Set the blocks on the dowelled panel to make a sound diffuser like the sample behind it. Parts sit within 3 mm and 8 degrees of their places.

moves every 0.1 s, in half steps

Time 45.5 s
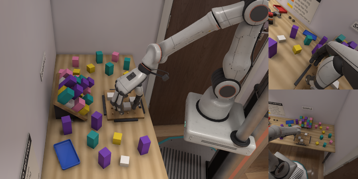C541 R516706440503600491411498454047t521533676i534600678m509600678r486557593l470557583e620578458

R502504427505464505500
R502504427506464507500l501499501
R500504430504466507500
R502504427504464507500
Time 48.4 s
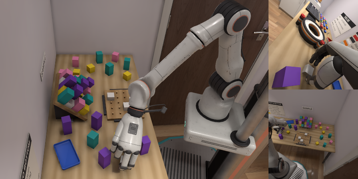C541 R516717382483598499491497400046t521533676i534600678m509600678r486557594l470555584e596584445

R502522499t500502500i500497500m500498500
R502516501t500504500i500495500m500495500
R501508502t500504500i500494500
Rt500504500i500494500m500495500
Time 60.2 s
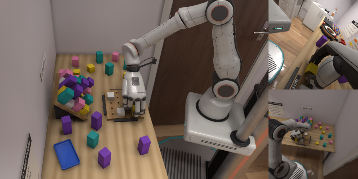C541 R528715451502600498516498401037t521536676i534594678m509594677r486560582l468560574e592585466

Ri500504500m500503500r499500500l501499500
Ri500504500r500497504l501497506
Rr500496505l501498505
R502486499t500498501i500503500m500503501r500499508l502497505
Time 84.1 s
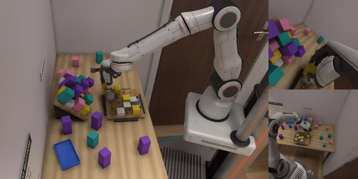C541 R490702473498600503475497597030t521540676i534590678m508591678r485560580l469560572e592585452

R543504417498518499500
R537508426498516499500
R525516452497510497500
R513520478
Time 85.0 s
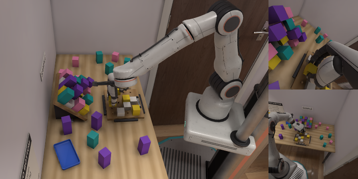C541 R498706456499600502486498599030t521540676i534590678m508591678r485560580l469560572e591585447

R501498502
R501498504
hold
hold
hold
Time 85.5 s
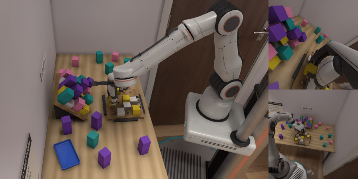C541 R498706456499600502486498599030t521540676i534590678m508591678r485560580l469560572e591585447

R502512501
R504526501
R504528501
R504520501t503526493i498486496m500488496r500501500
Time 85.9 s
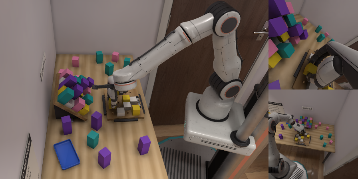C541 R498711456500600502487498599030t521540676i534590678m508591678r485560580l469560572e589586446

R502516501t501509498i499495499m500496499
R502516501t500499500i500501500m500501500r500499500
R503512503t500499500i500501500r500499500
Rt500499500i500501500m500501500
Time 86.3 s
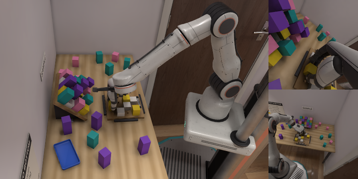C541 R498714456499600502486498599034t521537677i534592679m509593678r486559580l469559572e587587446

hold
hold
Rt500499500i500503500m500503500
Rt500497499i500506499m500505499r500500504l501498505
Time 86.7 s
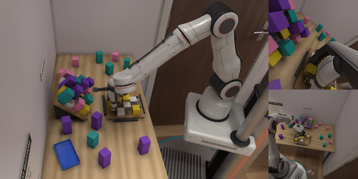C541 R498714457499600502486498599037t521536677i534594679m509595678r486559580l469559572e587587446

Rr500499505l500498505
Rt500499500m500502500r500498510l501497508
R502494499t500498500i500503500m500503500l500499505
R502474499r500499506l500501504
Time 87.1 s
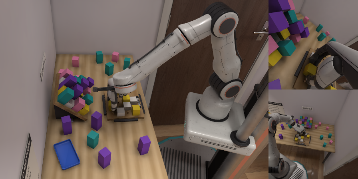C541 R498713456500600502486498599045t521533676i534599678m509599678r486557590l469556581e587587446

R501452504t500499500m500502500r500500503l501500502
R501446518499500502500r500500503l501500502
R499454537499502504500
R495466569500504506500l500499502
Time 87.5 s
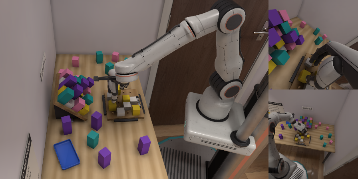C541 R498703462497600501487498599047t521532676i534600678m509600678r486557594l470557583e593584449

R487478594499504511500
R480486606499504513500
R474492608499506513500
R464498602502508514500
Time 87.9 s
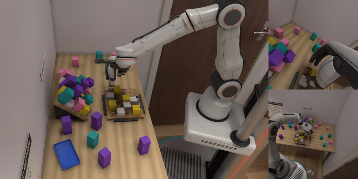C541 R492700485489599500491499600047t521532676i534600678m509600678r486557594l469555584e595583455

R453500599502508516500
R441500590502506516500
R430500582503508518500
R419500569503508518500
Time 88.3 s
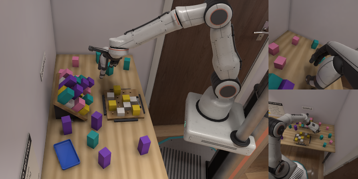C541 R478700504478597501497498600047t521532676i534600678m509600678r486557594l469555584e588586460

R407500555501508518500
R401500540503508518500l501500500
R395500527503508518500
R394502513503506518500
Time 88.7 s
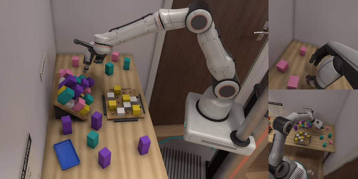C541 R455700512467594502502498600047t521532676i534600678m509600678r486557594l470556584e574595464

R394502505503506518500
R396506496502506516500
R400510489502504514500
R426516486503502512500
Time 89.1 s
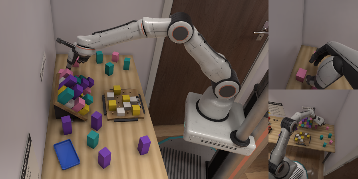C541 R433702511459591505506498600047t521532676i534600678m509600678r486557594l470556584e559608465

R454516489502502508500
R478510493
hold
hold
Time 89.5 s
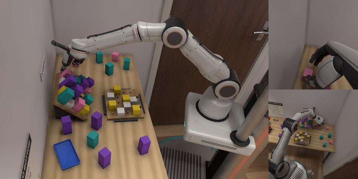C541 R428704510457590506507497600047t521532676i534600678m509600678r486557594l470556584e555614464

hold
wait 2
R502500499
hold
hold
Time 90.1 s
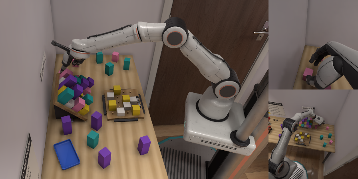C541 R428704510457590506507497600047t521532676i534600678m509600678r486557594l470556584e555614464

hold
R496516499
R489536499
R492546500
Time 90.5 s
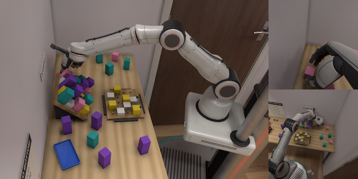C541 R426710510457590506507497600047t521532676i534600678m509600678r486557594l470556584e553617464

R498538501501500502500t500502500i500498500m500498500
R502524501t500504500i500496500m500495500
R502512499t500504500
R502502501t500504500i500496500m500495500
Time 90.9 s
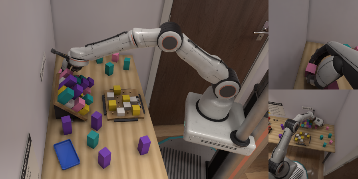C541 R426715510456590506507497600038t521536676i534596678m509596678r486557594l470556584e551619464

Rt500503500i500496500m500495500
Rt500503500i500496500m500495500
Rt500499500i500496500m500501500
R502498499i500495500m500501500
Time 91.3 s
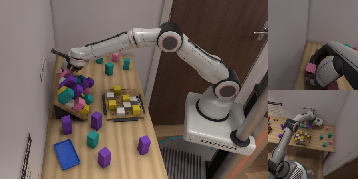C541 R426715510456590506507497600035t521537677i534592678m509593678r486557594l470556584e551619464

Rt501507499i499498500m500496499r500500499
Rt502521495i498494498m500490497r500501496l500500497
R502496499t503532491i498488496m499485495r500500496l501500496
R502490501t503533490i498485495m499484494r500500496l501501496
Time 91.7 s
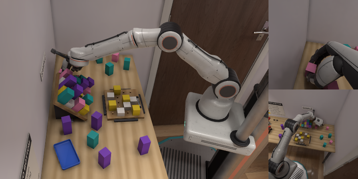C541 R426715510457590506507497600030t522540676i534591678m509591678r486557590l470556581e551619464

R502470501i498483495m499483494r500500496l501501496
R509448502t503532489r500500496
R525434502500498500500r500501496l500501497
R548430500500496500500r500501496l500501497
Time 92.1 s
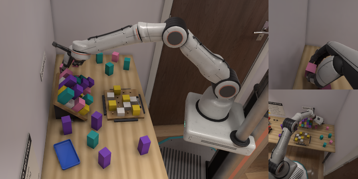C541 R430704510456590505506497600030t522540676i534591678m509591678r486558585l470557577e555613464

R574444497500494500500
R594460494500492500500t502532489r499501496l500501497
R603478490499490498500
R603488484499490498500
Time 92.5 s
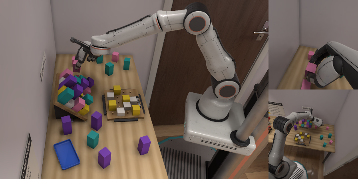C541 R450696508456590503499497600030t521540676i534591678m509591678r486559581l469558573e572596463

R606496477499492498500m499483493r500502498l500501499
R604496469499492498500
R602496461499490498500
R598496456498490499500
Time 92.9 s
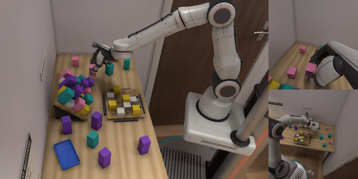C541 R472695500455589500493496600030t521540676i534591678m508591678r486560580l469559573e591585460

R594498449497490497500
R589500444499490496500
R581504444499492498500
R568510449499492498500
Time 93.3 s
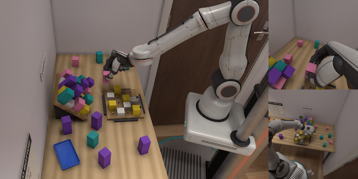C541 R490696488455589497486496599030t521540676i534591678m508591678r486560580l469559573e608579457

R544518464
R522522482
R508518492
hold
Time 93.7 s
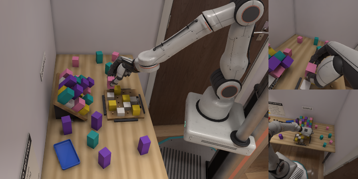C541 R495700484456590496485497599030t521540676i534591678m508591678r486560580l469559573e611579457

hold
hold
R496500501501500498500
R494504500503500497500
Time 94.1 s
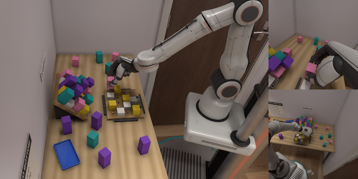C541 R494700485457590497485496599030t521540676i534591678m508591678r486560580l469559573e611579457

R496508499
R502512499
R504520501
R504528501
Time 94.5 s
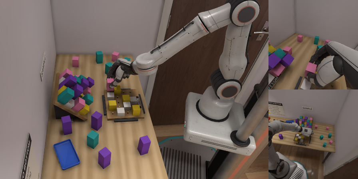C541 R494704484458591497485496599030t521540676i534591678m508591678r486560580l469559573e608579456

R502532499
R503530497t501524493i498488496m500487495
R504526499t500508498i499496499m500495498
R502520499t500499500i500501500m500501500
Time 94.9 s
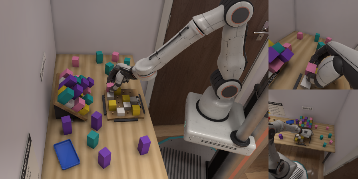C541 R495710484458591497485496599032t521539676i534591678m509591678r486560580l469559573e602581456

R502512499t500499500
Ri500501500m500501500
hold
hold
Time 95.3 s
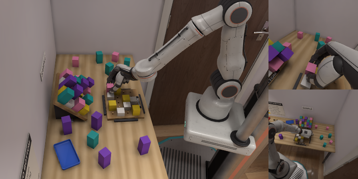C541 R495711484458591497485496599034t522538676i534594678m509594679r486560580l469559573e601581456

Rt500495500i500505500m500505500r500499502l500499502
Rm500506499r500499505l501497504
Rt499494500r500499505l502496506
Ri500501500m500501500r500498509l501498507
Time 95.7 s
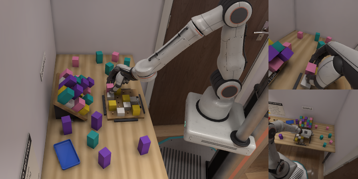C541 R495711484458591497485496599043t522535676i534598678m509599678r486559585l470556578e601581456

R502488499t499493501i500502500m500501500
R502466499t499493501r500499507l500501504
R499446504t499499500r500500503l500500503
R494440510t500503500r500500502
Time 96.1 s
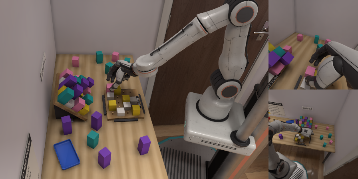C541 R494703484458591497485496599049t521530677i534600678m509600678r486557593l469556583e606580456

R477450524501500498500
R456468546500502494500l501500501
R438484564500502492500
R432494571502502491500
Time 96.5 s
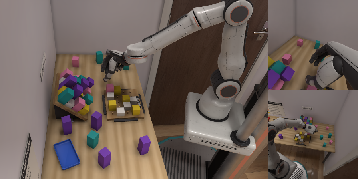C541 R484697495462593498485496599046t521532677i534600678m509600678r486557594l470556584e603580458

R429500576502502491500
R427504577502504491500
R427504577502504493500
R429504576502504493500
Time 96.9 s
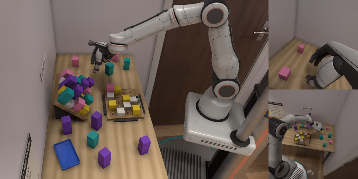C541 R468698512470595499487497599046t521532677i534600678m509600678r486557594l470556585e587587464

R427504579502504493500
R427504577502504493500
R427506577502502493500
R427506577502502493500
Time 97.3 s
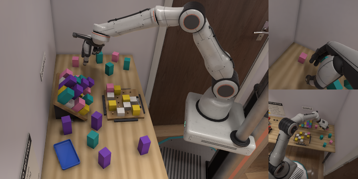C541 R452700529477597499488498599046t521532677i534600678m509600678r486557594l470556585e570599471

R428508574502504493500
R432512571502504493500
R445518558503502495500
R465522540
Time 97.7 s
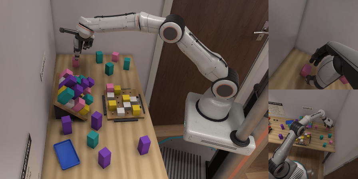C541 R439703542483599500490498600046t521533677i534600678m509600678r486557594l470556585e556617479

R483516521
R494506508502500501500
hold
hold
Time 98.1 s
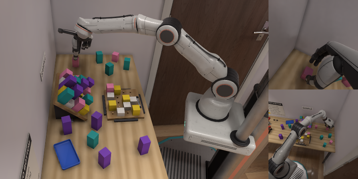C541 R437705544483599501490498599046t521533677i534600678m509600678r486557594l470556585e553622481

hold
R500512500
R500526500
R500530500
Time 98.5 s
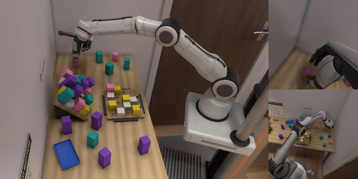C541 R437709544483599501490497599046t521533677i534600678m509600678r486557594l470556585e552623481

R500522500t500503500i500496500m500498500
R502514499t500505500i500494500m500495500
R504508499t500505500i500494500
R502500499t500505500i500494500m500495500
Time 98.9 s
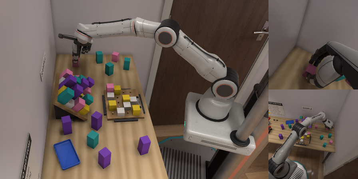C541 R437712544483598501490497599036t521537677i534594678m509595678r486557594l470556585e552624481

Rt500505500i500494500m500495500
Rt500500499i500499500m500495500
Rt501506498i499496498m500498499
Rt502520495i498490497m500494497r500501497l500500497
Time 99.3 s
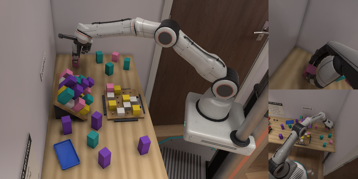C541 R437712544483598501490497599033t521538676i534591678m509592678r486557593l470556584e552624481

Rt503532491i498485496m500489495r500500496l501500496
Rt503534489i498483495m500486494r500500496
R502496499i498482494m499485494r500500496l501501496
R502490499r499500496
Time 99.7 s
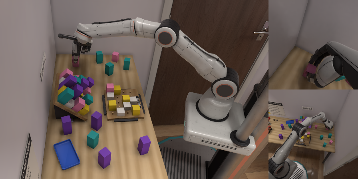C541 R437712544483598501490497599030t521541676i534591678m509592677r486557588l470556579e552624481

R505470497r499500496l501501497
R512452489r500501496l500501497
R531444467
R552448445r500501496l500501497
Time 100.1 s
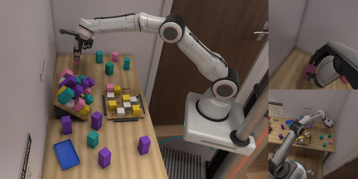C541 R441702540482598501490497599030t521541676i534591678m509592677r486558583l470558575e556617479

R564458430500498500500
R571472424r499501497l500501497
R574482419499498498500
R574484419r499502499l500501499
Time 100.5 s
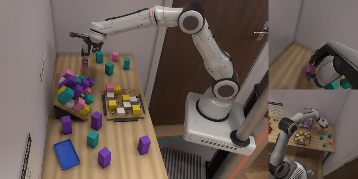C541 R456697523481598502489496599030t521541676i534591678m509592677r486559580l469559572e569599470

R575486421
R575486421499498496500t504533489r500502499
R575486421
R574484419
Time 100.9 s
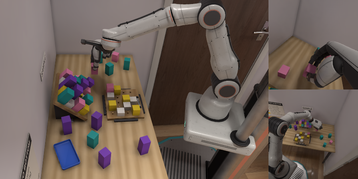C541 R472694505481598502488496599030t521541676i534591678m509592677r486561579l469560572e583589462

R574486419497498497500
R575486421
R575486421
R574486419
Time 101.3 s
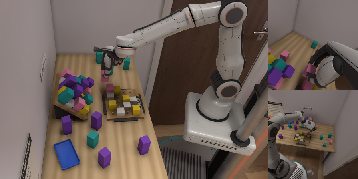C541 R488691488482598501487496599030t521541676i534591678m509592677r486561579l469560572e598582457

R574488419498498499500
R573494421
R566508429497498497500
R556524438
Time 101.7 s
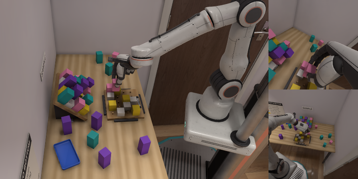C541 R503691471482598501486497599030t521541676i534591678m509592677r486561579l469560572e611579454

R538534461
R516536483
R505524497
hold
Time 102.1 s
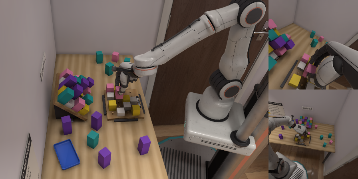C541 R506697467482598500486497599030t521541676i534591678m509592677r486561579l469560572e611579454

hold
R501498502
hold
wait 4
R501502502
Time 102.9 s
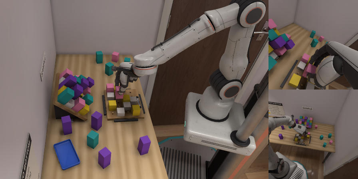C541 R506697467483599500486498599030t521541676i534591678m509592677r486561579l469560572e611579454

R500504500502502499500
R500508500
R502514499
R504534501
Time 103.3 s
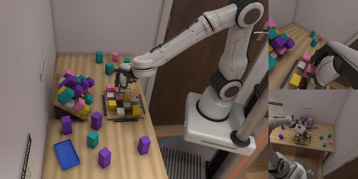C541 R506699467483599501487497599030t521541676i534591678m509592677r486561579l469560572e609579453

R505550503t503525493i498486496m500489496
R504546501t501509498i499495499m500496499
R504528501t500499500i500501500m500501500
Ri500501500
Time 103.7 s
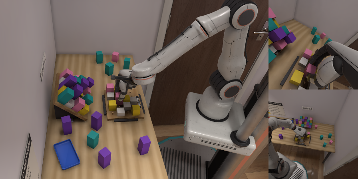C541 R506709467483599501487497599032t521539677i534592678m509593678r486561579l469560572e604581452

R501500502
hold
hold
hold
Rt500497500i500504500m500505500
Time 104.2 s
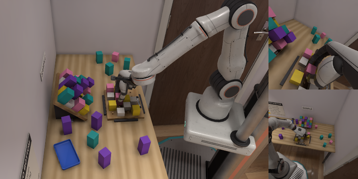C541 R506709467483599501487497599035t521538677i534593678m509594678r486561579l469560572e603581452

Rt500496499i500505499
hold
Rt500499500i500502500m500499500r500499502l501498503
R502488501t500498501i500503501m500501500r500499505l501497504
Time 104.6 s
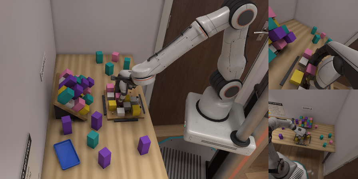C541 R506709467483599501487497599043t521534676i534598678m509598678r486560581l469558574e603581452

R502466501m500502500r500496507l501497508
R501452510r500498508l500499505
R499452527501504502500r500500505l500499503
R497464552499508502500i499500500r500500506l501500502
